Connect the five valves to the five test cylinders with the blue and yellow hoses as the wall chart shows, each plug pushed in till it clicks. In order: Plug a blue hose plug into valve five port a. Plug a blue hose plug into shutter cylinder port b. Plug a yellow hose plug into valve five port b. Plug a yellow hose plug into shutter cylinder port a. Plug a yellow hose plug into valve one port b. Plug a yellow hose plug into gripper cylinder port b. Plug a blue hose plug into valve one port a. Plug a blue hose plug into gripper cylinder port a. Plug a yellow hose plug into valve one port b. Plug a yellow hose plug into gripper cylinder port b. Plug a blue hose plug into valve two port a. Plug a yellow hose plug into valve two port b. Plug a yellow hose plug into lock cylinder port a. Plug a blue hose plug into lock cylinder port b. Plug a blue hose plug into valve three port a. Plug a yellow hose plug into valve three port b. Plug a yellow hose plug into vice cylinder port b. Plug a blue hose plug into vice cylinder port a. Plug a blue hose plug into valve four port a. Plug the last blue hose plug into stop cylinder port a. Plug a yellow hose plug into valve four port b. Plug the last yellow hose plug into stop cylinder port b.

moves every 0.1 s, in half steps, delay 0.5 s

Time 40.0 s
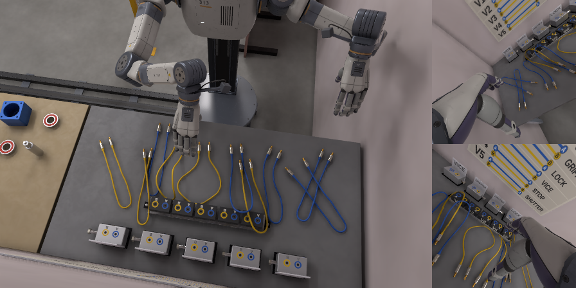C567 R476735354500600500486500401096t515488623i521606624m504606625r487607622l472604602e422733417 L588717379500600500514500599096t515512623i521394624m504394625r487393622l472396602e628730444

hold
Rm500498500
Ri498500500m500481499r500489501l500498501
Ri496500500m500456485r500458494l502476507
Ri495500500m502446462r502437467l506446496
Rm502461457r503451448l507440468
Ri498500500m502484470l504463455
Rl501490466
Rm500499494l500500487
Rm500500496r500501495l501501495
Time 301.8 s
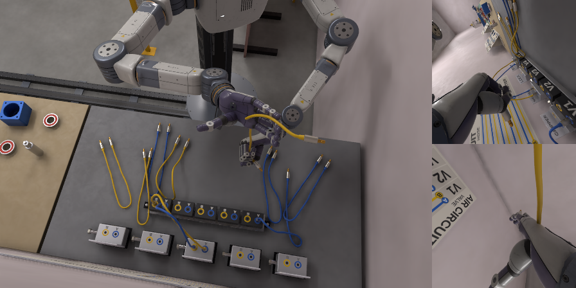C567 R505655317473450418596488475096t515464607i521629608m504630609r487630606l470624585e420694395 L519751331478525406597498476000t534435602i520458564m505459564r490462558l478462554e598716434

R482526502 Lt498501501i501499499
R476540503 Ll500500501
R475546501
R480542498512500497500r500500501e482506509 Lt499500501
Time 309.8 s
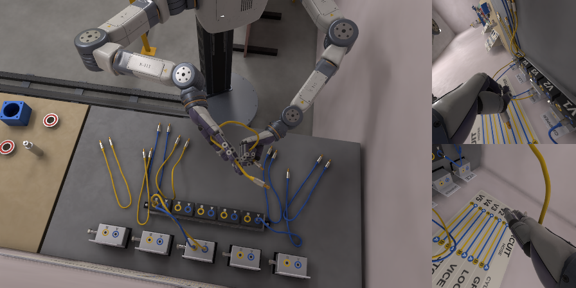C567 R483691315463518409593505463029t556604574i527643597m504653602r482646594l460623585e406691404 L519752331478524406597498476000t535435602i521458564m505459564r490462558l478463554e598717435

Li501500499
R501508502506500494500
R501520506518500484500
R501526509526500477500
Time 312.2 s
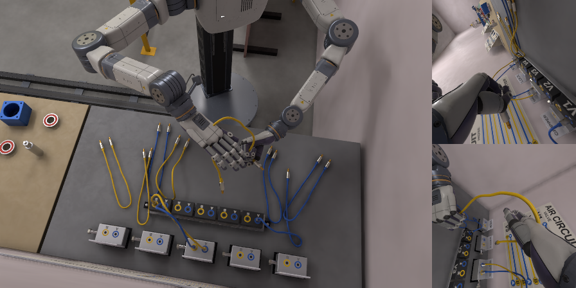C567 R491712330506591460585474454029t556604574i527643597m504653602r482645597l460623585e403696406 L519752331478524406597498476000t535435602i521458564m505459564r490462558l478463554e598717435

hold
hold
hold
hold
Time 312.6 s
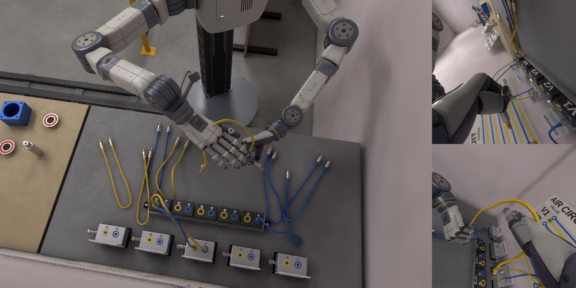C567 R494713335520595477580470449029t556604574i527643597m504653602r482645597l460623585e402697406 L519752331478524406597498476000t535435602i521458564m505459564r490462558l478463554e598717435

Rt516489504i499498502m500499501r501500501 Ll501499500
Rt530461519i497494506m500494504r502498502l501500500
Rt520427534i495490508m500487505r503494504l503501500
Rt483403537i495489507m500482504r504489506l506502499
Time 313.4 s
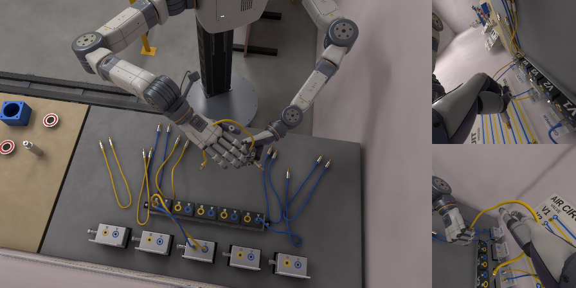C567 R494713335522595479580470448039t572591580i526640599m504650604r483644598l460623585e402697406 L519752331478524406597498476000t535435602i521458564m505459564r490462558l479462554e598717435

R499498498498500501500t495498498i500494505m500494505r500494506l503496505
R498494492488500507500t496500498i500499501m500499501r500499501l501500500
R496490486477500516500t499500499
R495486484470500521500
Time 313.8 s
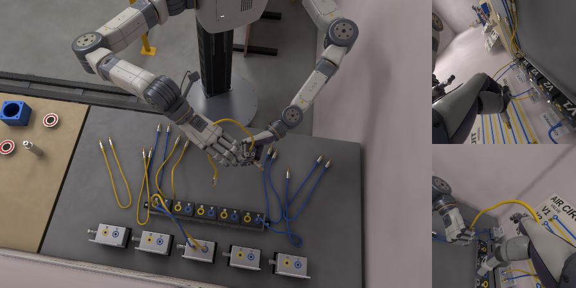C567 R494713335522595479580470448096t531477615i521630607m504631608r488631604l468625584e402697406 L519752331478524406597498476000t535435602i521458564m505459564r490462558l479462554e598717435

R497484483470500521500
R496482482470500521500
R497480483470500521500
R495478484469500522500
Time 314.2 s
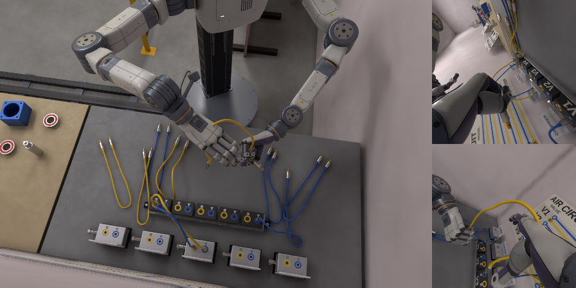C567 R494713334520595476580470449096t515466609i521626610m504627611r488627607l470623586e402697406 L519752331478524406597498476000t535435602i521458564m505459564r490462558l478463555e598717435

R495478484469500522500
R495476484470500521500
R498474485470500521500e504486500
R499474487470500521500e504484500
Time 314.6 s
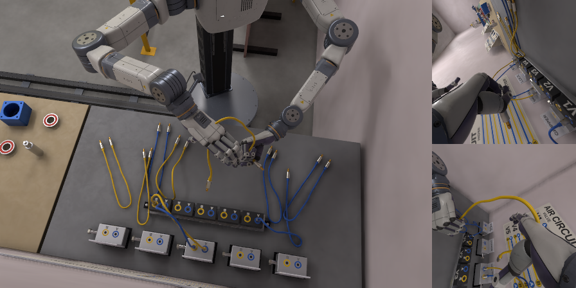C567 R492710330507590457585472455096t515465607i521629608m504629609r488630605l470623586e403695406 L519752331478524406597498476000t535435602i521458564m505459564r490462558l478463555e598717435

R500472488469500522500
R500470488469500522500
R500470488470500521500
R500468488470500521500 Li501499499
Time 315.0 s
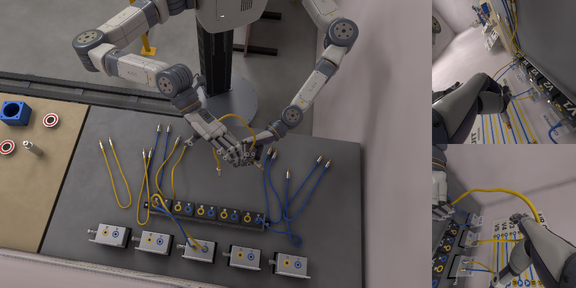C567 R491704326494578438589476460096t515465607i521629608m504629609r488630605l470623586e404693405 L519752331478524406597498476000t535435602i521458564m505459564r490462558l478463555e598717435

R501466490470500521500
R502466492470500521500 Lt499499501
R504466495469498522500
R504466495469498522500
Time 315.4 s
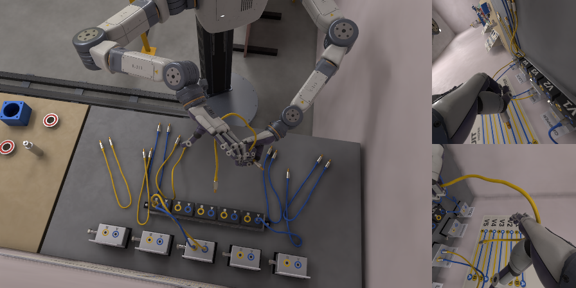C567 R490698323483562423592482465096t515465607i521629608m504629609r488630605l470623586e405691405 L519752331478524406597498476000t535435602i521458564m505459564r490462558l478463555e598717435

R504466495472500520500 Lt498500500i500500498
R503478498482500513500
Lt498500499i500501498
R500498500
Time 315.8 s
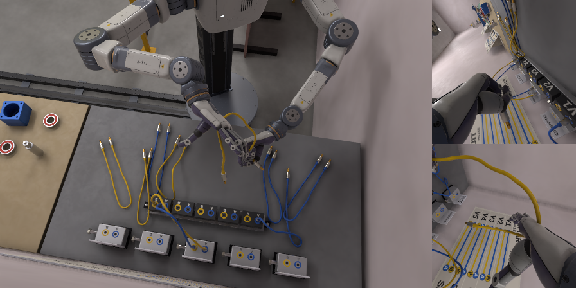C567 R490692320476544413594487468096t515465607i521629608m504629609r488630605l470623586e407690404 L519752331478524406597498476000t535435602i521458564m505459564r490462558l478463555e598717435

hold
hold
R500498500498500501500
R507486500490502506500 Ll500499500
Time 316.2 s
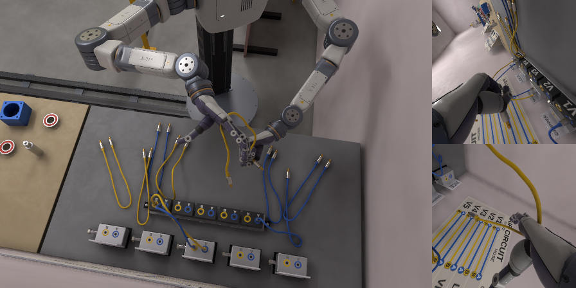C567 R491684319472521406595495470096t515465607i521629608m504629609r488630605l470623586e408689403 L519752331478524406597498476000t535435602i521457564m505459564r490462558l478463555e598717435

R514474501481502512500
R519466500476502517500e515488493
R519462500474504518500e519482493
R518462503474504518500 Lt499499500i500500499l500501500
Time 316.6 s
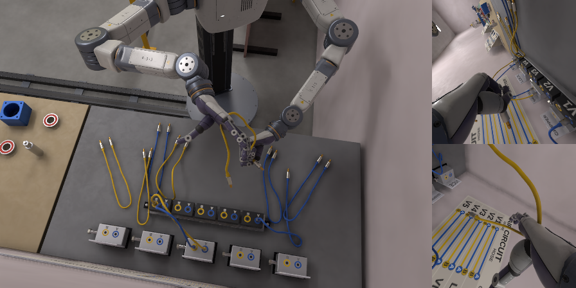C567 R491683319472520406595495470096t515465607i521629608m504629609r488630605l470623586e408689403 L519752331478524406597498476000t535435602i521458564m505459564r490462558l478463555e598717435

R519462505474502518500
R519464505476502517500
R521464504476502517500
R522462505474504518500
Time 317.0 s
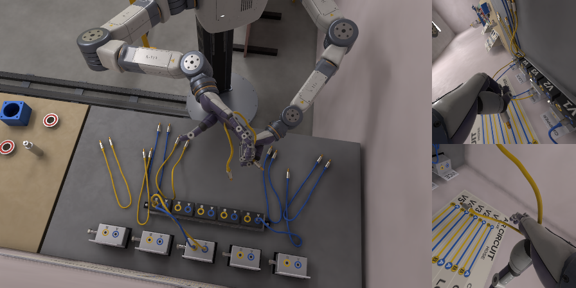C567 R493678319470507405595499470096t515465607i521629608m504629609r488630605l470623586e410688402 L519752331478524406597498476000t535435602i521458564m505459564r490462558l478462554e598717435

R522466505476504517500
R515476505484502512500 Li501500499
hold
hold
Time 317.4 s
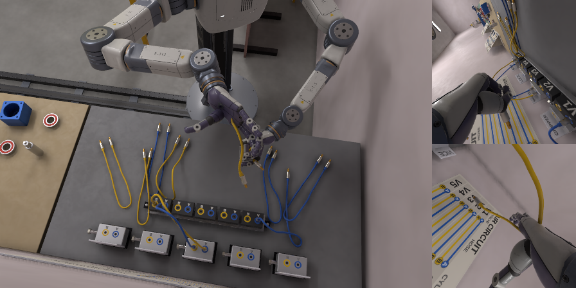C567 R497670319468486406594506467096t515465607i521629608m504629609r488630605l470623586e414686401 L519752331478524406597498476000t535435602i520458564m505459564r490462558l478463555e598717435

hold
Lt498499499
Ll501500499
R500496500
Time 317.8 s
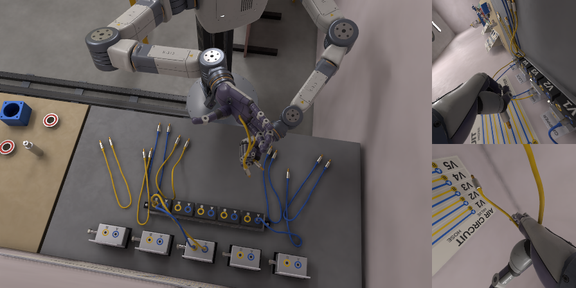C567 R501663321469468411592511463096t515465607i521629608m504629609r488630605l470623586e417684399 L519752331478524406597498476000t535435602i520458564m505459564r490462558l478463555e598717435

R500492500 Lt498499500
R500486500
R501486502
R501486502
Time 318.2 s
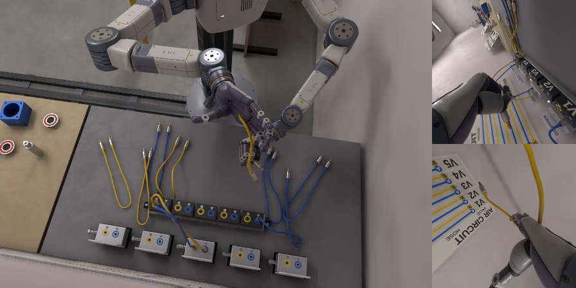C567 R501662321469467411592511463096t515465607i521629608m504629609r488630605l470623586e417684399 L519752331478524406597498476000t536435602i521458564m505459564r490462558l478463555e598717435

R498486501 Ll501500500
R497484499
R497482499 Ll500499501
R497482499
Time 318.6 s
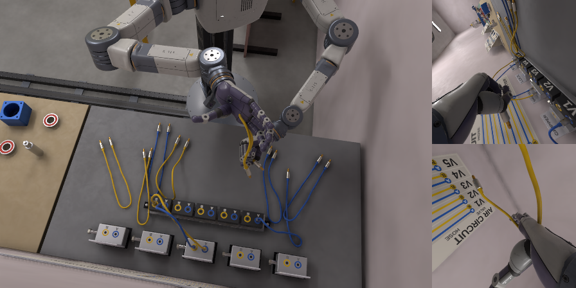C567 R501661321469467411592511463096t515465607i521629608m504629609r488630605l470623586e417684399 L519752331478524406597498476000t535435601i521458564m505459564r490462558l478463554e598717435

R497480499
R496480500
R496480500
R496478500 Ll501501500
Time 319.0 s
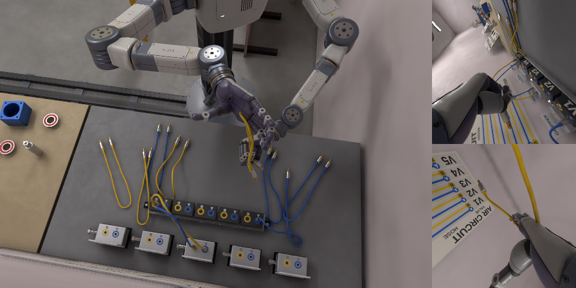C567 R501659321469466411592512463096t515465607i521629608m504629609r488630605l470623586e418683399 L519751331478524406597498476000t535435602i521458564m505459564r490462558l479463554e598716434

R496478498
R496476498
R494474499 Ll500500499
R493472500
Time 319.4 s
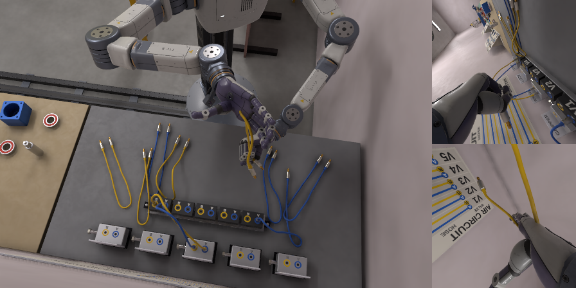C567 R501657321469464412592512463096t515465607i521629608m504629609r488630605l470623586e418682399 L518750331478525406597498477000t535435602i521458564m505459564r490462558l478462555e598714434

R492470498
R492468498e499474510 Li501500499m501501500
R492466498
R493466497515498493500
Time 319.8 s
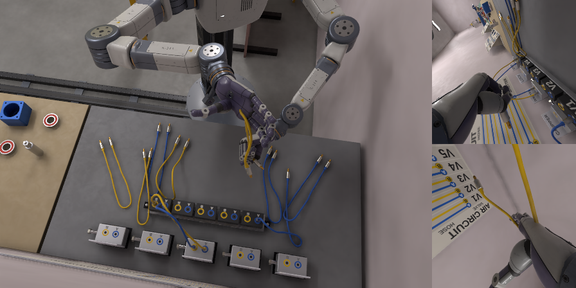C567 R501655321469462413592512463096t515465607i521629608m504629609r488630605l470623586e418682399 L518749331478526406597498477000t535435602i520458564m505459564r490462558l478463555e598713434

R495472496520496497500
R497478495526494500500
R497480495531494504500 Lt498500500m500499500
R499480494532494506500 Ll501500500
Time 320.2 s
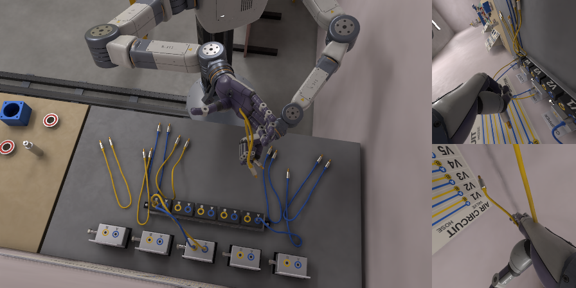C567 R501654321470461413592512463096t515465607i521629608m504629609r488630605l470623586e418681400 L518748331478526406597498477000t535435602i520458563m505460564r490462558l478462554e598712434

R499480494530494507500
R499482494530494507500 Lt498500501i502499500m499499500
R501484494533494508500
R501482494532492511500 Li503499500
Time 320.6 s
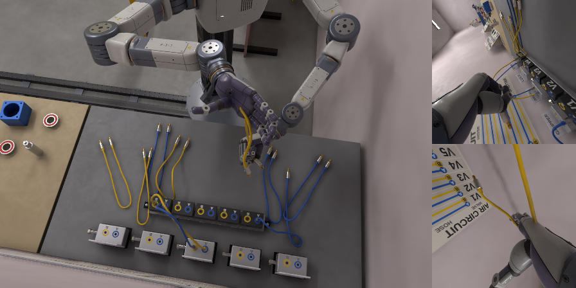C567 R502653321473462412592517464096t515465607i521629608m504629609r488630605l470623586e418679401 L518748331478527406597498477000t535434601i520458563m506460564r490462558l478462554e597711434

R500482496531492512500
R500482496531494512500
R500482496529494513500 Li503499501
R501480497529494513500
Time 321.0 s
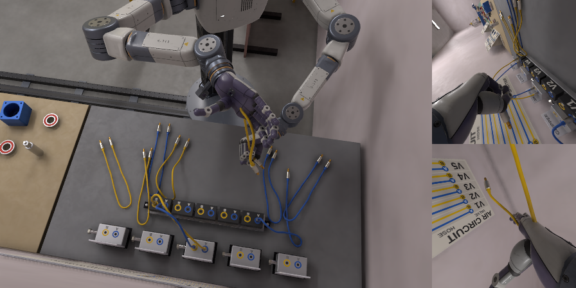C567 R503654320478469408590529469096t515465607i521629608m504629609r488630605l470623586e418676402 L518748331478527406597498477000t535434601i519458563m506460564r490462558l478462555e597711434

R499480498530494514500 Lt498501501m501500500
R499480498528494515500 Lt498502501
R499482498528494515500e520466509
R499482498528494515500e524466509 Lt498502502m500499500
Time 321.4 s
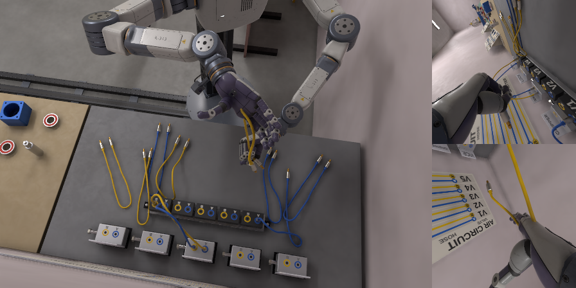C567 R504656319485477404587542476096t515465607i521629608m504629609r488630605l470623586e419672403 L518748331478527406597498477000t535434601i520458563m505460564r490462558l479462555e597711434

R499482498527494517500
R499482498527494517500 Lt498503503
R499482498529494517500
R500482500528494518500
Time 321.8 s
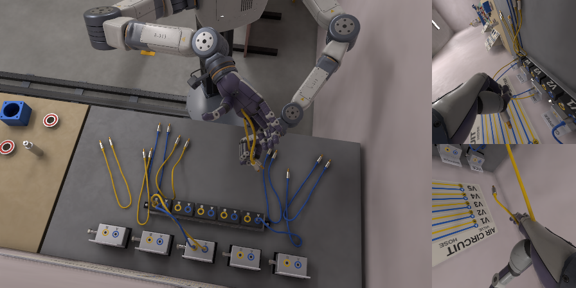C567 R506657319490483402582555482096t515465607i521629608m504629609r488630605l470623586e421669404 L518748331478527406597498477000t535434601i521458563m506460564r490462558l479462555e597711434

R500482500526494519500 Lt498503502
R498484501526494519500 Li502499501
R498484501526494519500
R498484501526496519500
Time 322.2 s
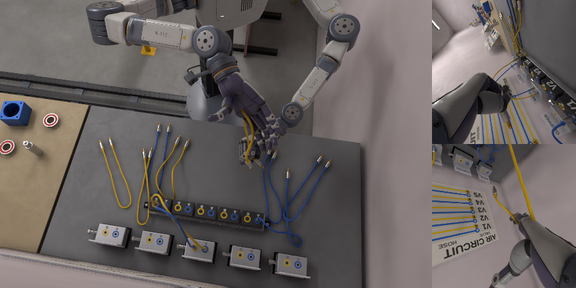C567 R507658318495488401573567488096t515465607i521629608m504629609r488630605l470623586e424665405 L518748331478527406597498477000t535434601i521458563m506460564r490462558l479462555e597711434

R498484501524496520500 Lt498504503
R498484501524496520500 Li502499502
R498482501523494521500
R498482501521494520500
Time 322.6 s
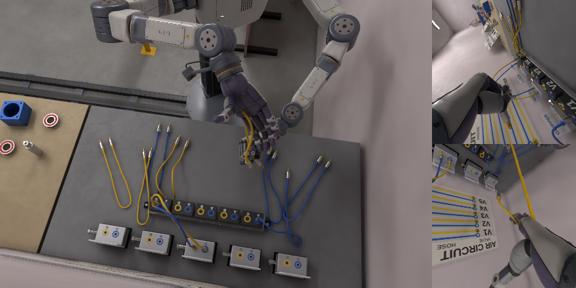C567 R508659318499493400563578494096t515465607i521629608m504629609r488630605l470623586e427663405 L518748331478527406597498477000t535434601i521458563m506460564r490462558l479462555e597711434

R498482501521496520500
R498484501521496522500
R498482501519494523500 Li502498502
R497482502519494523500
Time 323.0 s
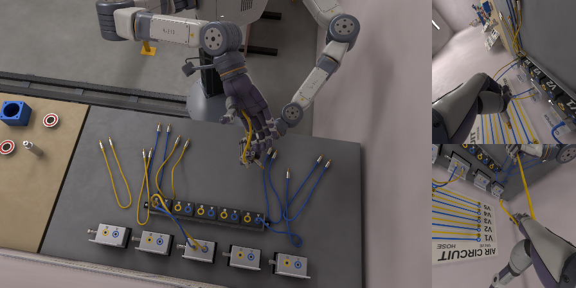C567 R509660318502498400550586499096t515465607i521629608m504629609r488630605l470623586e431661404 L518748331478527406597498477000t535434601i521458563m506460564r490462558l479462555e597711434

R497482502518496522500e539478506 Lm499499501
R497482502518496522500 Lt498504503
R497482502516496523500
R497482502516496523500
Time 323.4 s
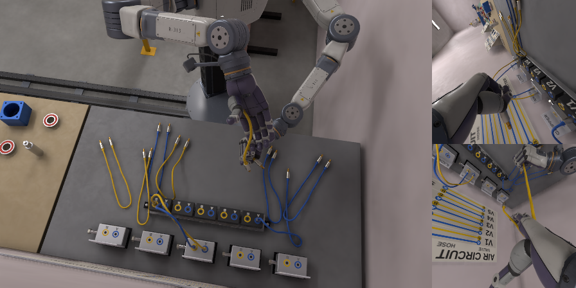C567 R510660318504501400537593503096t515465607i521629608m504629609r488630605l470623586e436659404 L518748331478527406597498477000t535434601i521459563m506460564r490462558l479462555e597712434

R497482502516496523500
R497482502515496524500
R497480502515496524500 Lm501500500
R497480502515496524500
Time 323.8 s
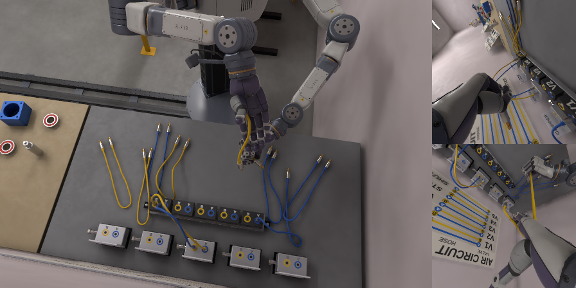C567 R510660318506503400521598504096t515465607i521629608m504629609r488630605l470623586e440657405 L518748331478527406597498477000t535434601i521458563m505460564r490462558l479462555e597712434

R496480500514498519500
hold
Li502498501
hold
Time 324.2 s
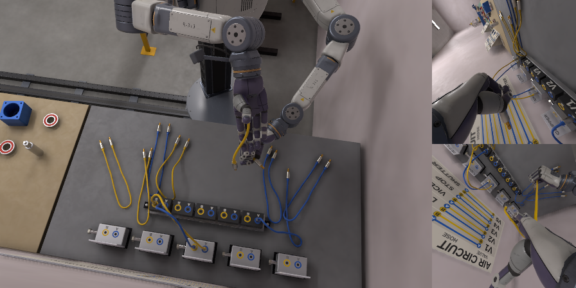C567 R511660318507503400506600503096t515465607i521629608m504629609r488630605l470623586e443655405 L518748331478527406597498477000t535434601i521458563m505460564r490462558l479462555e597711434

Lt498505503m500499500
Ll500500499
hold
R492482502518498503500
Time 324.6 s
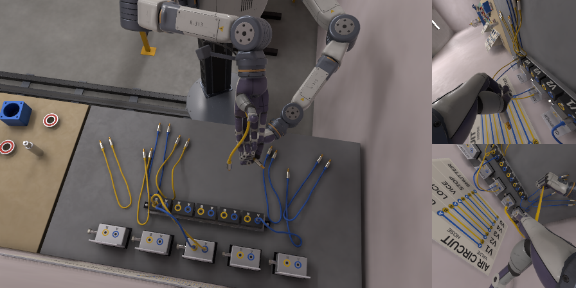C567 R512660318508502400494600502096t515465607i521629608m504629609r488630605l470623586e446655405 L518748331478527406597498477000t535434601i521458563m506460564r490462558l479462555e597711434

hold
R491488501 Lt498504503i502497502
R494504501
R496522500 Ll501500500
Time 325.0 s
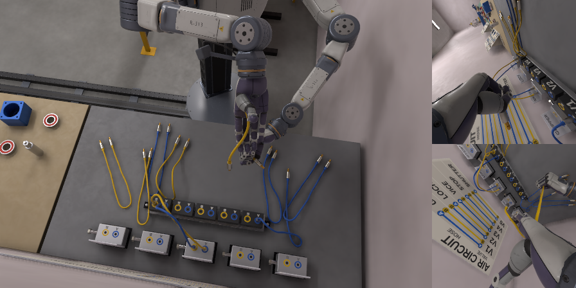C567 R511660318508502400495600502096t515465607i521629608m504629609r488630605l470623586e446654405 L518748331478527406597498477000t535435601i521458563m506460564r490462558l479462554e597711434

R500534500e507506496 Li502498501
R502542499e506506494 Lt498503503l500500501
R504548500e502510492 Ll500500501
R504548500508500498500 Li501499500m500501500
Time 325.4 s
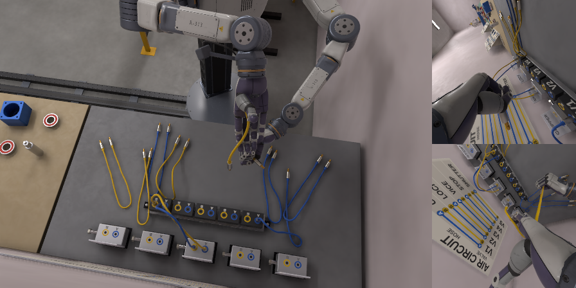C567 R511660318508502400494600502096t515465607i521629608m504629609r488630605l470623586e446655405 L518748331478527406597498477000t535435602i521458563m506460564r490462558l479462554e597711434

R502530499503500486500
R498508501499500472500 Lt498501501
R496498500500500465500 Ll499500500
R498498501499500463500 Lt498500500i500500499
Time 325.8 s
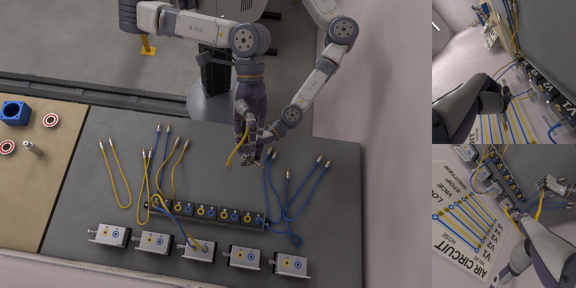C567 R511666318508506401494600506096t515465607i521629608m504629609r488630605l470623586e445656404 L519752331478526406597498477000t536436602i522457564m506459564r490462558l479462554e598715434

R498498501498500466500
R500498500495500465500
R498498501495502465500e466514502 Lt498500500i499501499
R497498499497502464500 Lt498499499
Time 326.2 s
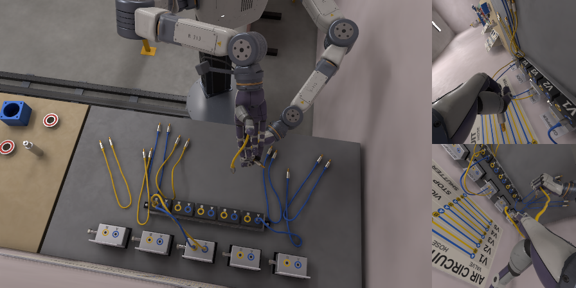C567 R512672317509507401504600507096t515465607i521629608m504629609r488630605l470623586e442659403 L519752331478524406597498476000t535436603i522457565m506460564r490462559l479462555e598717435

R498496501497500464500 Li499501498
R497496499495500465500 Ll501500500
R496492500488502470500 Lt499498499
R496488500482502471500 Lt499498499i500500498
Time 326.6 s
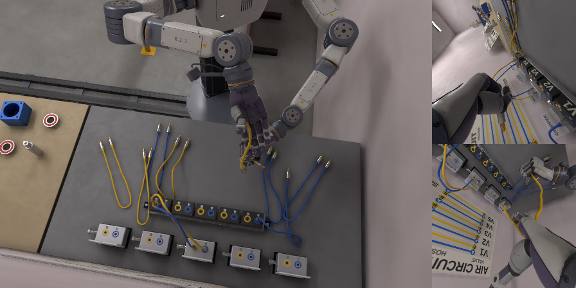C567 R512671318510503401529596506096t515465607i521629608m504629609r488630605l470623586e435662402 L519752331478524406597498476000t535436603i522457565m506460564r490462558l478462555e598717435

R495486503480502472500
R495486503482502471500 Lt499497499
R495486503482502471500 Li500500498
R495488503480502472500e477522500 Lt499497498l500501500
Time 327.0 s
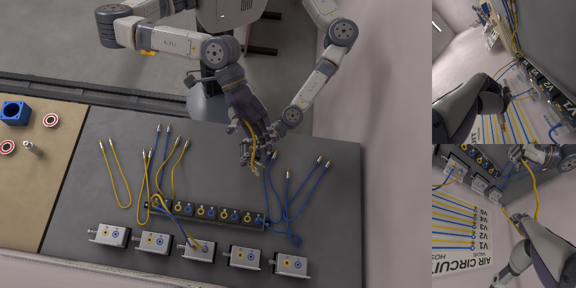C567 R511670318508498400552585503096t515465607i521629608m504629609r488630605l470623586e428666402 L519752331478524406597498476000t534436603i520458564m506460564r490462558l478462555e598717435

R493490504480502472500 Li501501498
R491488505479502470500
R491490505479502470500
R490490504480502472500 Li500501497
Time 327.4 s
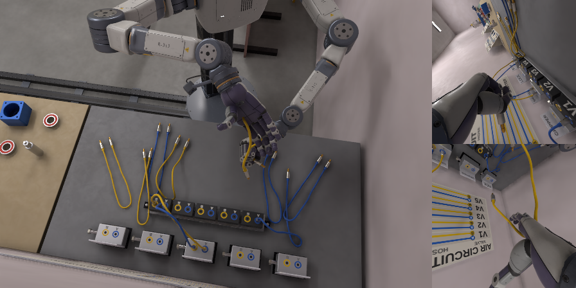C567 R510667318505484401568573492096t515465607i521629608m504629609r488630605l470623586e422670403 L519752331478524406597498476000t534436602i520458564m506460564r490462558l478462555e598717435

R490490504482504471500
R490488506479504473500 Ll501499499
R492486510473504479500 Lt499498499
R491482512467504485500
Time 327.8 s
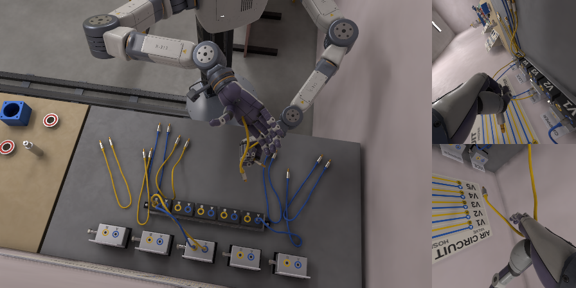C567 R509664319498471404581555482096t515465607i521629608m504629609r488630605l470623586e418676402 L519752331478524406597498476000t535435602i521458564m506460564r490462558l478463555e598717435

R492480514464504487500 Li501500498
R491480515462504488500
R492482517462506488500e508530490
R492482517462506488500 Lt499498499l500500501
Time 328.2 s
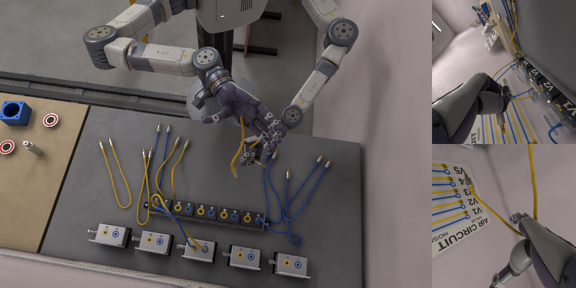C567 R507662320490461408589537475096t515465607i521629608m504629609r488630605l470623586e416685400 L519752331478524406597498476000t535435602i520458563m506460564r490462558l478463555e598717435

R494482520462506488500
R491486520464506487500
R491488520464506487500
R491488520468504489500
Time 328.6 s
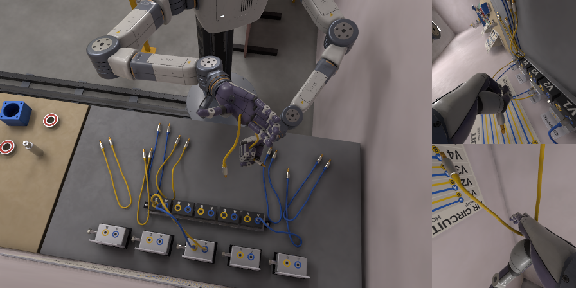C567 R504657323482441422592518465096t515465607i521629608m504629609r488630605l470623586e416693398 L519752331478524406597498476000t535435602i521458563m506460564r490462558l479462554e598717435

R494484513480502494500 Li500500498
R496480505 Ll500501500
R498480501
R498482501
